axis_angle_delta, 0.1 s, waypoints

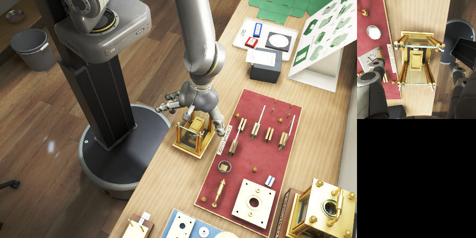R 502 2 132, -2 0 -100, -97 -23 2, 152, tips 0 -87 178, 30 124 157, 0 89 178, -30 123 159. Base. Camera 799 -410 885, -38 41 -83, 75 66 -1

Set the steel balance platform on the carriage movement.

position: 0.0 0.0 0.0; rotation: 0.03 -0.89 -0.45 0.4; thumb: 0.0 -0.6 -0.2; index: 0.0 0.0 0.1; middle: 0.0 0.1 -0.1; ring: 0.0 0.3 -0.3
base: 0.0 0.0 0.0
